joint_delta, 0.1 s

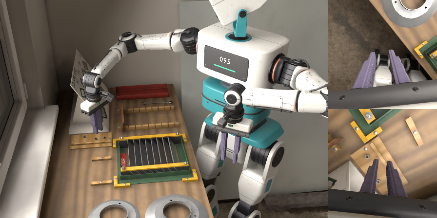R joints 59 71 -71 91 78 -83 101, 430 -464 91, -4 -5 -100, 99 14 -5, 19. L joints 108 50 -107 129 -82 81 94, 341 180 218, -1 -1 -100, 30 -95 0, 31. Torso joints 376. Base. Camera 1353 814 1135, -62 -59 -52, -68 73 -1

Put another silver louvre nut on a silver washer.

R467541502470526561312500 L500499500499500500499500 B500500500
